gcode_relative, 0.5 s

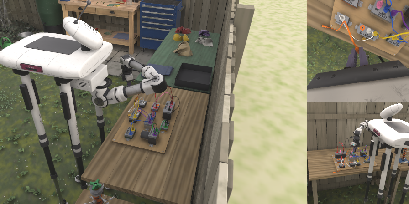R 301 301 1053, 8 6 -99, 61 -79 0, 10. Base. Camera 868 -1113 1984, -21 79 -57, 96 29 4

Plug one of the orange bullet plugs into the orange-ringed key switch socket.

G91 G1 X62.5 Y1.6 Z-75.4 A12.2 B-16.6 C-27.1 S0.0
